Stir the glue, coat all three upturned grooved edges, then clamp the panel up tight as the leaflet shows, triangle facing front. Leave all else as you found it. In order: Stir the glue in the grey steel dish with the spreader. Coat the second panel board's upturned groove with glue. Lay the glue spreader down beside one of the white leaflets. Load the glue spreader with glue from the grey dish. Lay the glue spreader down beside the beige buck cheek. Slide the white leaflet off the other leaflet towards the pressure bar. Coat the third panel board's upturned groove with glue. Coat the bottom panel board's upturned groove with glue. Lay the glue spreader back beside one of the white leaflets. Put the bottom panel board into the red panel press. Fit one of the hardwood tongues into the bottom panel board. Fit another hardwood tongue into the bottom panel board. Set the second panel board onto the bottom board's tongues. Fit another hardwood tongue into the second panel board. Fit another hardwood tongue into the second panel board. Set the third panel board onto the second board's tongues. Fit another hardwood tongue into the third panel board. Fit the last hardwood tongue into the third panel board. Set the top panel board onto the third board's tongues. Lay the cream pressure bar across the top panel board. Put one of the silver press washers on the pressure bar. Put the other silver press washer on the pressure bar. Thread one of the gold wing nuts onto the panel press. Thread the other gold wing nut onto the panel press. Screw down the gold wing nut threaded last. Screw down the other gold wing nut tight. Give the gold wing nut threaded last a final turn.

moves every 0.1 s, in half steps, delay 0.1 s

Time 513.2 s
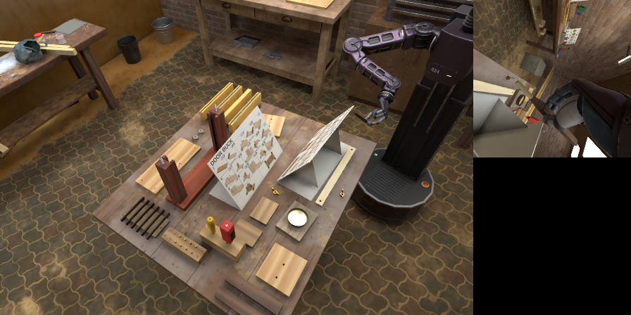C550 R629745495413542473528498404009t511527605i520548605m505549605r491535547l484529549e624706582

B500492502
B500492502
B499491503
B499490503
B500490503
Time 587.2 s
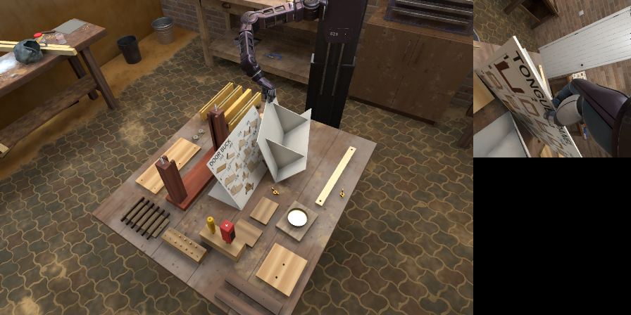C550 R521742538495590457598496479000t512533604i516544606m504543604r491535547l482535543e503684622

R560488489505500517500
R558490490505500517500t500522489i501485494r500501500
R560494489505500517500e504486468
R560496489503500518500e507488463
R561496486503500518500t500523489i502484493e509490458
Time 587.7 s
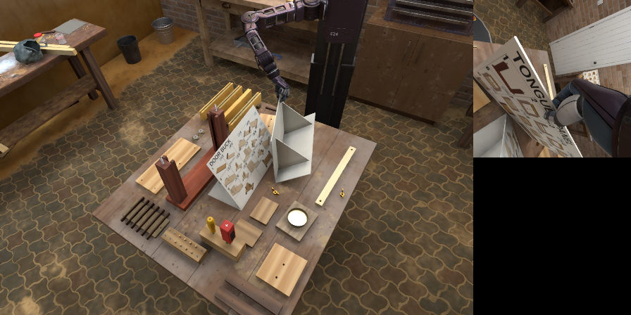C550 R535739535480590460597512479000t511533604i514544606m504543604r491536547l482535543e503681617

R561498486503500518500e511490452
R559500485504502516500e513494452
R559502485503504514500t499523489i500487495
R558502483503506514500
R557504481503508512500i499489495
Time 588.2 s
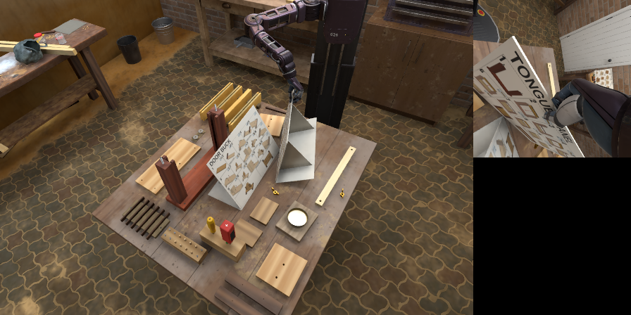C550 R551740531466587463594527478000t511533604i520544606m504544605r491536547l482535543e508680601

R556504479502510510500i498492497
R558504477504510509500
R557504475504510509500
R554506474504512509500
R552506473503512507500t501521490m500489494
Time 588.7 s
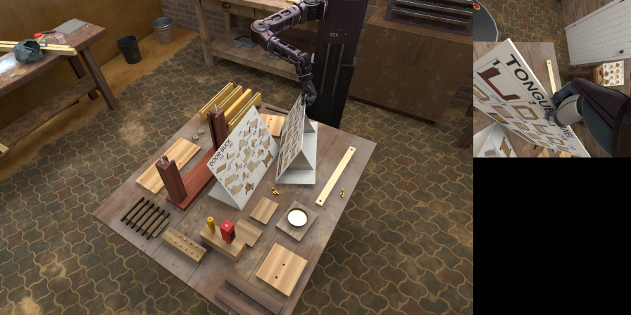C550 R564741525456584469589536471000t510534604i521543606m504546605r491536547l482535543e516681586

R550504469503514507500
R549504467500514506500
R550504465500514506500
R549504465502514506500
R548502464502514506500t503521490i496491496e560498450
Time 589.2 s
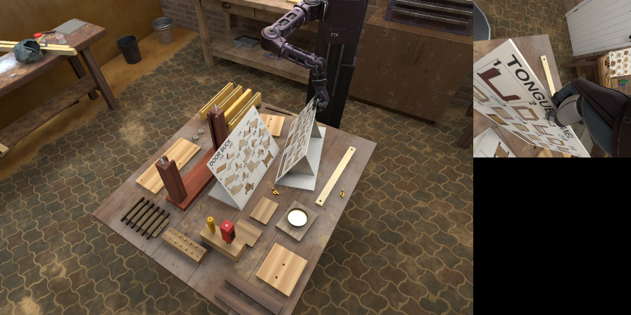C550 R576743517448582477582542462000t509534604i521543606m502545605r491536547l482535543e529683573

R546502464502514506500e561500454
R545504462502514506500e561500458
R538504472501512504500i497489496
R520500485499506503500
hold
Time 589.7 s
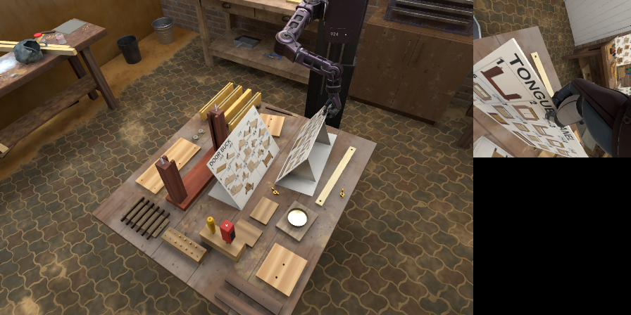C550 R585744509443581485576546454000t510534604i520544606m502545605r491536547l482535543e541683565

hold
hold
R512498493501500504500
R523500487502502506500t504522490
R527500483503502507500
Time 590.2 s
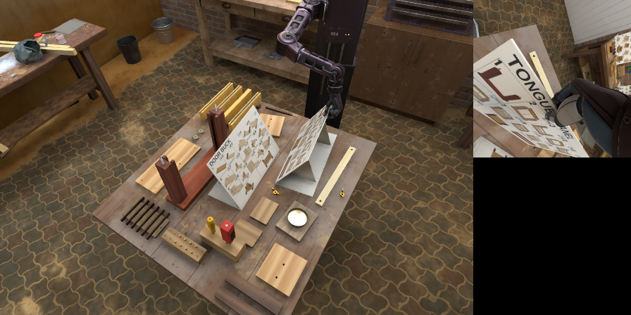C550 R586744508441580485575547454000t510534604i520543606m502545605r491536547l482535543e544683563

R526500483503502507500
R524500484503502507500
R524500486502502506500
R524502486502502506500
R524504486502502506500t504522490i497489495
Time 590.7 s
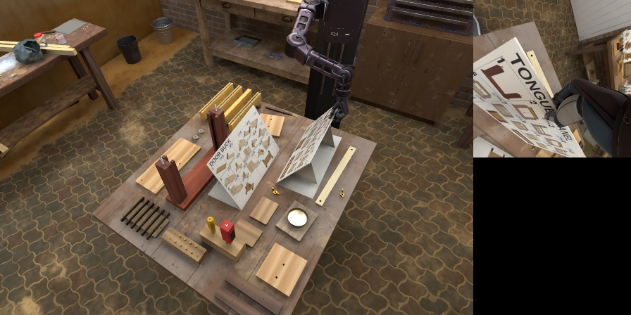C550 R592745504437577489572552453000t510534604i520543606m502544605r491536547l482535543e554683559

R516506491
R506510500501500502500
R500512504i498487494
R498510505
R499506503
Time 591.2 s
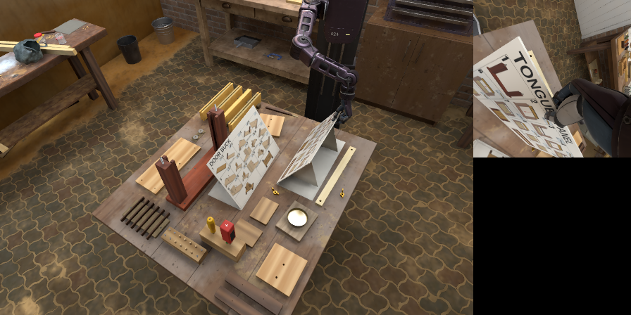C550 R594747502435576491570554454000t510534604i519544606m502544605r491536547l482535543e557685558

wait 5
R503498503
hold
Rt503523489i494487494
hold
hold
Rt502512495i496493497m501495497
Rt499500500i500499500m500499500
Rt500498500i501502500m499502500
Rt500496500i501505500m499504500
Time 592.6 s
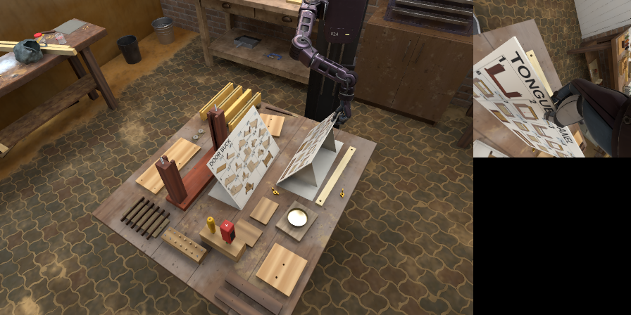C550 R594748502435576490570554453000t511532604i522544606m503544605r491536547l482535543e557685558

Rt500490500i501513500m499511500r500500501l500500501
Rt501486500i500517499m501515500r500500503l501498502
Rt501490500i498511499m501511500r500499504l500498504
Rt501496500m502505500r500498506l500499503
Ri498500500m503501500l500500502
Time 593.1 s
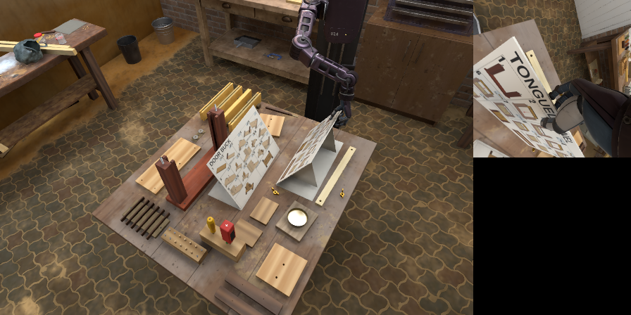C550 R594748502435576490570554453027t512519605i523560605m502558605r491536550l482533545e557685558

Rl501500501
Ri499500500r500500502l501500501
Ri499500500l500500501
Rl500500501
Rl500500501
Rl500500501
R503496501l500500501
R508480499l500500501
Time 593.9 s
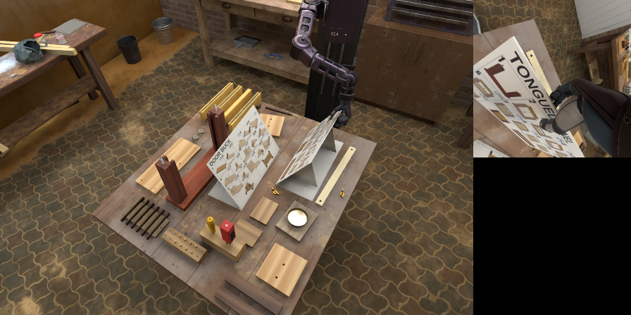C550 R594748502435576490570554453028t512519605i520560605m505559605r491534555l482533549e557685558

R513464495e510466494
R517454493l501500501e514454492
R517450493e518456491
R515444494
R507442497500502500500
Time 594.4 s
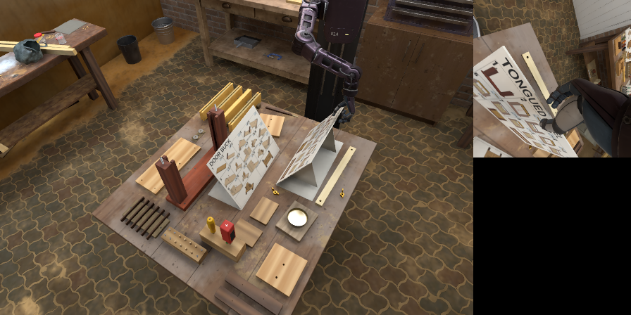C550 R596740501435576490570554453028t512519605i520560605m505559605r491534555l482533550e559678557

R494450517499512496500e485448506
R477462539494522491500e457438517
R462482561491532488500e436444528
R453500571490536487500e427466534
R452512573490538487500e432470536
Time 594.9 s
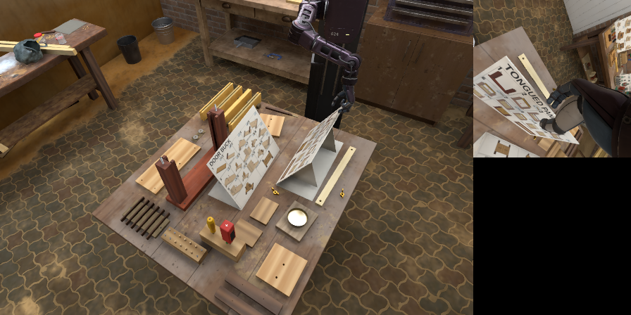C550 R593729507438578496566549443028t512519605i520560605m505559605r491534556l482533550e553666559

R452520573490540487500e435480537
R454530572490540487500e437498536
R456538572490540485500
R456548574488538486500
R454554574488538486500
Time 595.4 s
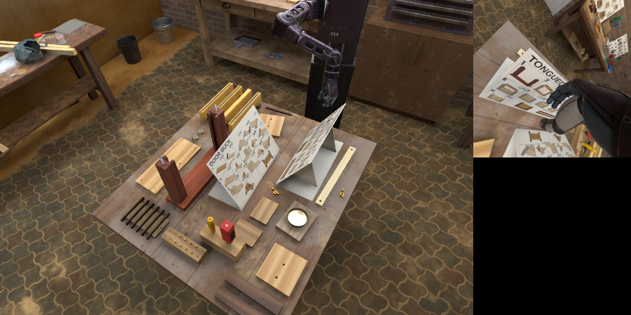C550 R581736525449586507548535420028t512519605i520560605m505559605r491534556l482533550e536664568

R456560574490538487500
R457564571490538487500
R460570572488538486500
R460574572488538486500
R459578575488538486500e459564559
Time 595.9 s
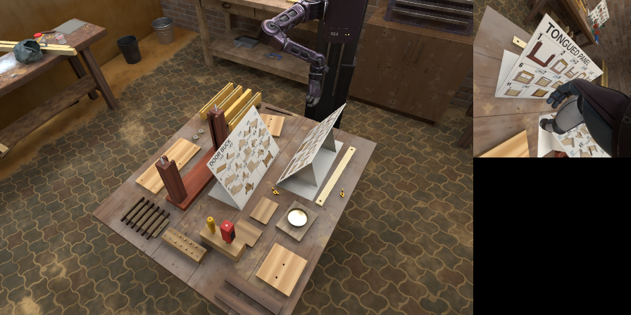C550 R569751543464592512522521405028t512519605i520560605m505559605r491534556l482533550e521677580

R461582574488538486500e462568567
R461582574488538486500e470574575
R461584576488538487500
R462582578487538488500
R465582579486538486500
